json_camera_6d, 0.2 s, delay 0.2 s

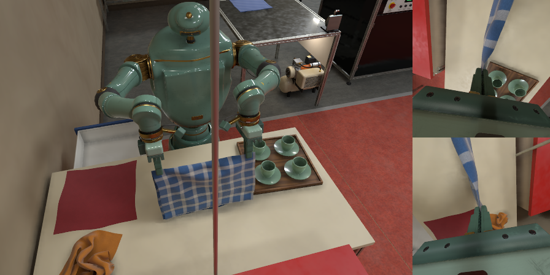R -149 103 916, 7 85 52, 22 50 -84, 3. L 138 53 960, 7 84 53, -24 -50 83, 2. Base. Camera 1774, -2 -72 -69
{"right": {"position": [-0.149, 0.103, 0.916], "rotation": [0.973, -0.176, 0.147, 0.217, 0.500, -0.838], "gripper": 0.003}, "left": {"position": [0.138, 0.053, 0.960], "rotation": [-0.967, 0.187, -0.172, -0.244, -0.503, 0.829], "gripper": 0.002}, "base": [0.000, 0.000, 0.000]}

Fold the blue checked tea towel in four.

{"right": {"position": [-0.161, 0.102, 0.953], "rotation": [0.974, -0.175, 0.147, 0.215, 0.480, -0.851], "gripper": 0.006}, "left": {"position": [0.126, 0.050, 0.996], "rotation": [-0.967, 0.184, -0.175, -0.244, -0.485, 0.840], "gripper": 0.000}, "base": [0.000, 0.000, 0.000]}
